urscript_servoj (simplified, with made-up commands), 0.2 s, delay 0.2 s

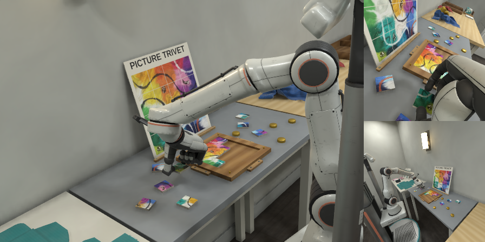R joints -32 4 114 -66 82 111, 551 128 869, 26 6 -96, 20 -98 -1, 23, tips 24 35 155, 24 97 157, 9 63 93, -14 59 83, -31 58 75. Torso joints 334. Base. Camera -380 777 1528, 74 -54 -40, -62 -78 -8
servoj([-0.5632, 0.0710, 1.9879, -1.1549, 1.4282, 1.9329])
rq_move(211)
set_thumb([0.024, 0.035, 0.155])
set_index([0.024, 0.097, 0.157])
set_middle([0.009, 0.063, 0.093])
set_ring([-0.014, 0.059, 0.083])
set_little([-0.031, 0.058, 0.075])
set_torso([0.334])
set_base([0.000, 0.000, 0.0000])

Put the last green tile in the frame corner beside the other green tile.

servoj([-0.4124, -0.1113, 2.1984, -1.1614, 1.3205, 1.9049])
rq_move(239)
set_thumb([0.025, 0.050, 0.149])
set_index([0.026, 0.082, 0.151])
set_middle([0.009, 0.064, 0.091])
set_ring([-0.014, 0.060, 0.081])
set_little([-0.031, 0.059, 0.074])
set_base([0.000, 0.000, 0.0001])
